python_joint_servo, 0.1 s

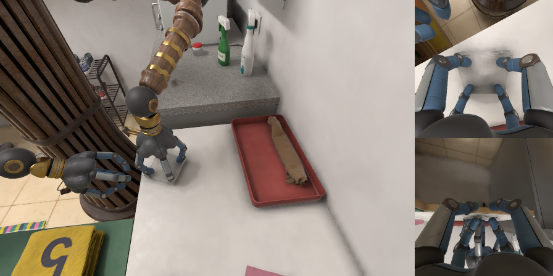R joints 101 76 -146 145 8 -33 -9, 397 -214 833, 56 46 -69, -8 86 51, 40, tips 0 -30 179, 30 0 179, 0 30 179, -30 0 179. L joints 7 90 -114 103 83 -66 53, 522 -125 842, 0 -1 -100, -71 71 0, 85, tips 0 52 179, 51 0 179, 0 -53 179, -52 0 179. Torso joints 337. Base. Camera 834 -444 1419, -26 62 -74, 94 33 -5
right.servo_j([1.771, 1.330, -2.550, 2.526, 0.134, -0.568, -0.154])
right.gripper.move(0.040)
right.move_thumb(0.000, -0.030, 0.179)
right.move_index(0.030, 0.000, 0.179)
right.move_middle(0.000, 0.030, 0.179)
right.move_ring(-0.030, 0.000, 0.179)
left.servo_j([0.123, 1.563, -1.994, 1.802, 1.456, -1.154, 0.920])
left.gripper.move(0.085)
left.move_thumb(0.000, 0.052, 0.179)
left.move_index(0.051, 0.000, 0.179)
left.move_middle(0.000, -0.053, 0.179)
left.move_ring(-0.052, 0.000, 0.179)
torso.move(0.337)
base.move(0.000, 0.000, 0.000)

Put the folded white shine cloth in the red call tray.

right.servo_j([1.771, 1.332, -2.548, 2.529, 0.136, -0.569, -0.153])
right.gripper.move(0.039)
right.move_index(0.029, 0.000, 0.179)
right.move_middle(0.000, 0.029, 0.179)
left.servo_j([0.115, 1.563, -1.997, 1.811, 1.450, -1.153, 1.077])
left.gripper.move(0.086)
left.move_index(0.054, -0.001, 0.180)
left.move_middle(-0.001, -0.053, 0.179)
torso.move(0.336)
